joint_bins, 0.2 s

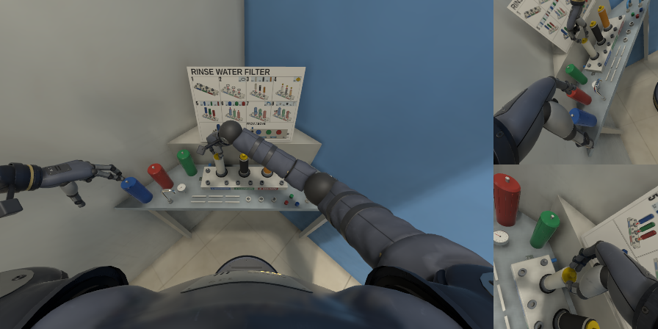R joints 49 0 -60 76 29 -67 21, 566 126 184, 1 0 -100, 77 64 0, 25, tips 15 27 125, 23 66 126, 7 67 126, -10 41 66, -21 39 60. L joints 34 114 -63 118 135 -30 -60, 349 444 281, 0 0 -100, -78 62 0, 96, tips 15 12 123, 23 -104 125, 6 -103 126, -10 -40 66, -21 -39 60. Torso joints 887. Base. Head 0 55. Camera 122 0 737, 57 0 -82, 0 -100 0

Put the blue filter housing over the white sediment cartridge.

128 128 128 128 128 128 128 65 128 128 128 128 128 128 128 128 128 128 128 128 128 128 128 128 128 128 128 128 128 128 255 128 128 128 128 128 128 128 128 128 128 128 128 128 128 128 128 128 128 128 128 128
